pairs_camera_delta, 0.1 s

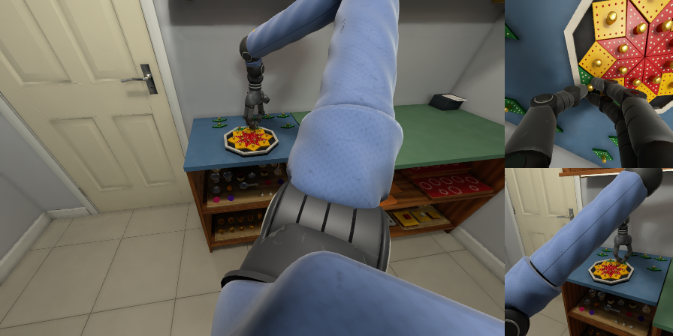R 12 -236 991, -1 77 63, -71 44 -54, 2, tips 0 -13 177, 15 13 179, -15 9 177. Base. Head -64 39. Camera 1271, 0 -77 -63

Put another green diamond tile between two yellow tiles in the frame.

position x=+0 y=+1 z=+0 grip=-2 thumb thumb_x=+0 thumb_y=+0 thumb_z=-1 index index_x=+0 index_y=-2 index_z=+0 middle middle_x=+0 middle_y=+0 middle_z=+0 | base forward=+0 left=+0 turn_left=+0.0
